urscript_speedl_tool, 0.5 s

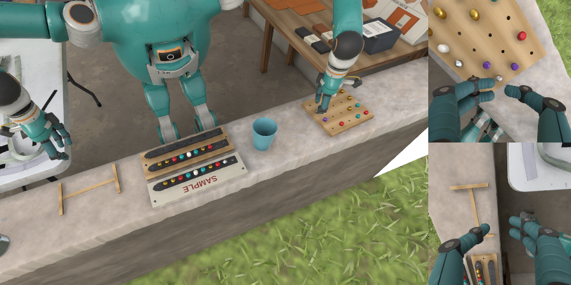R -462 557 380, 1 100 1, -35 -1 94, 33, tips 0 -25 145, 12 24 146, -12 24 147. L 332 627 575, 0 100 2, -29 1 -96, 14, tips 0 16 130, 12 -15 130, -12 -15 131. Base. Camera 679, -4 82 57, 100 5 0

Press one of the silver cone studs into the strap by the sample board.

speedl(in_tool([0.000, 0.000, 0.000, 0.00, 0.00, 0.00]), a=5) # right
rq_move(189) # right
set_thumb([0.000, 0.000, 0.000]) # right
set_index([0.000, 0.000, 0.000]) # right
set_middle([0.000, 0.000, 0.000]) # right
speedl(in_tool([0.001, 0.001, 0.008, -0.01, 0.00, 0.00]), a=5) # left
rq_move(227) # left
set_thumb([0.000, 0.000, 0.000]) # left
set_index([0.000, 0.000, 0.000]) # left
set_middle([0.000, 0.000, 0.000]) # left
set_base([0.000, 0.000, 0.000])
